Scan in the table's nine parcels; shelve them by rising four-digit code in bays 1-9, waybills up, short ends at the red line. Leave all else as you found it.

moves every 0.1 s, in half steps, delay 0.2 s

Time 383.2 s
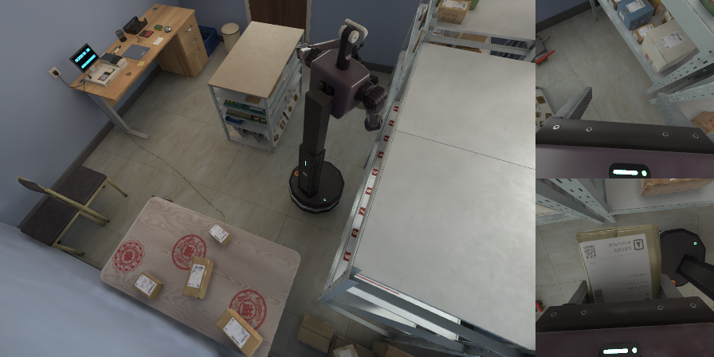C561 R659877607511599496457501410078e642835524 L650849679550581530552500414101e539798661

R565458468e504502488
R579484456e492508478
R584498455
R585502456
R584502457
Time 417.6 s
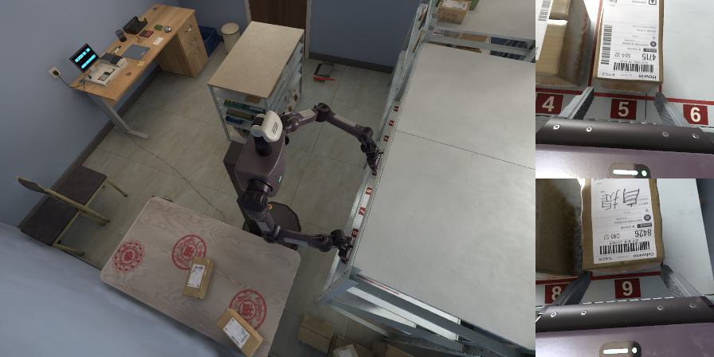C561 R583862326548585477456500410110e475846355 L645863455552582476456501410095e552797521

R463498581500498500500 L417554535500480500500
R477506587500494500500 L415560529500474500516
R489516592500486500500 L407554517500470500500e475496521
R496526592501480497500 L401542506500466500500
R500536592501476496500 L398532497499464498500
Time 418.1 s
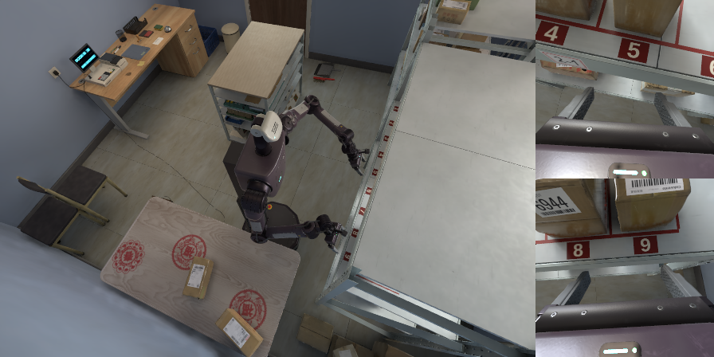C561 R570862346548585478458500409110e460847353 L622875466555582484471501404095e539796535

R502540592501474496500 L393526492500466500500
R503542589501474496500e528482451 L392524490500466500500
R504542591501472496500e538480454 L392524490500464500500
R503542589499472496500 L394524490500464500500
R504542591499472496500 L391522488499464498500
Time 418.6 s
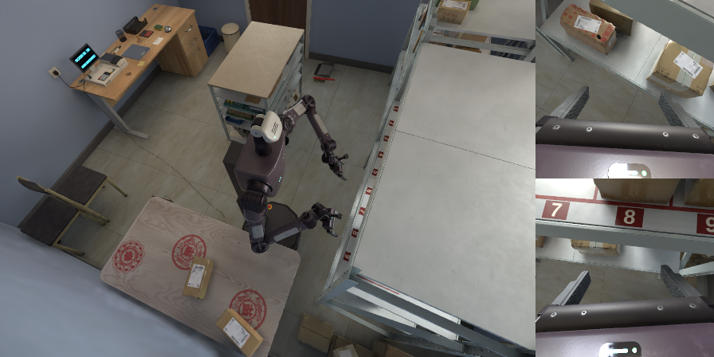C561 R571871369553584487476500403110e462842340 L597884466558582501501500400110e534799537

R504542591501472496500 L390522491501464497500
R502538585501472497500 L399522492502468499500
R501522554501482497500 L436514495500480500500
R500506519
L497500499
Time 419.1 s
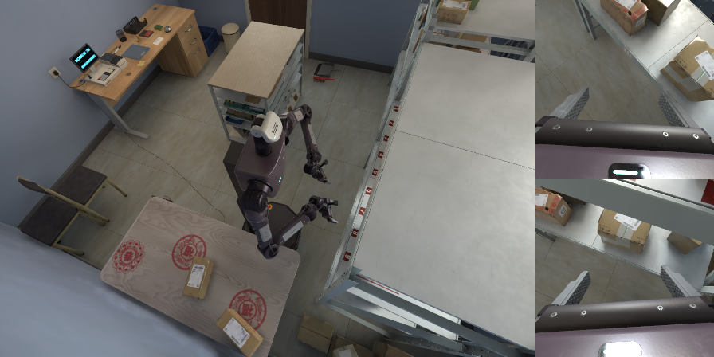C561 R572884396558582502504499400110e474838334 L565891463554581521537500407110e529813532

hold
hold
hold
hold
R496496501
hold
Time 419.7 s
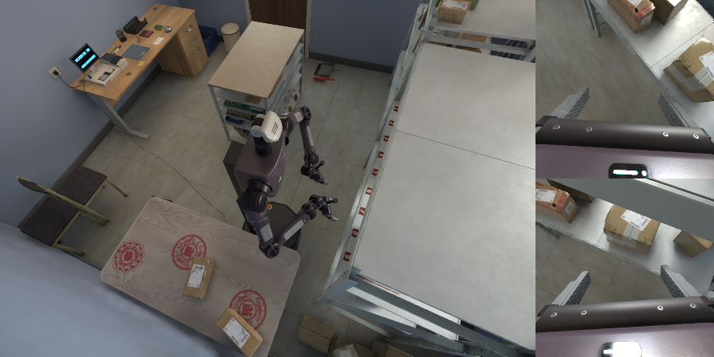C561 R572885398558581504507500400110e475838334 L562892463553581523540500408110e528814532

R497498499
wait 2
B500500499
B500499495
B500499489
B500499483
